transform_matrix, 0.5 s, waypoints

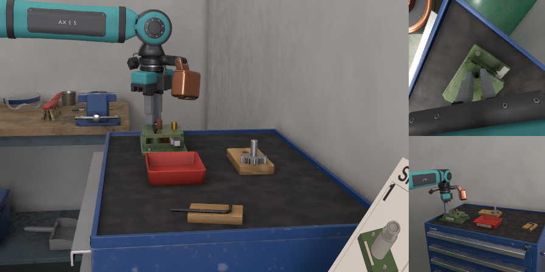R 699 -39 1020, 0 0 -100, 76 65 0, 16. Camera 494 -1310 1277, 25 94 -23, 97 -25 1
matrix: -0.652 0.758 -0.001 0.699 0.758 0.652 0.003 -0.039 0.003 0.001 -1.000 1.020; gripper: 0.016

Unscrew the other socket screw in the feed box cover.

matrix: 0.511 0.859 0.003 0.699 0.859 -0.511 0.001 -0.038 0.003 0.001 -1.000 1.021
